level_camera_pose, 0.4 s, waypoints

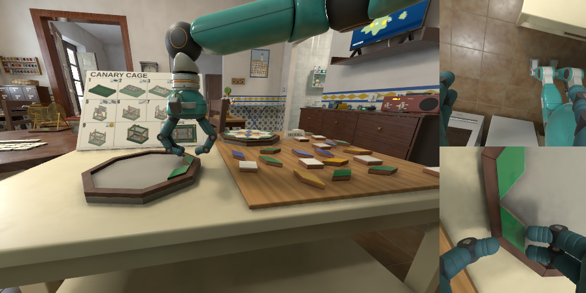R -74 123 361, -1 100 0, -100 -1 4, 27, tips 0 -23 130, 12 21 131, -12 21 131. L -401 -113 -21, 1 100 0, 95 0 32, 126, tips 0 75 145, 12 -74 147, -12 -74 147. Base. Head -19 16. Camera 155, 0 27 96, 100 0 0
R482531340499600500400499504027t500500500i500500500m500500500 L400472245501600500595500532126t500500500i500500500m500500500 B500500500 E500500

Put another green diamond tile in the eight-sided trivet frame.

R519528341499600500401499484027i500501500m500501500 E501500
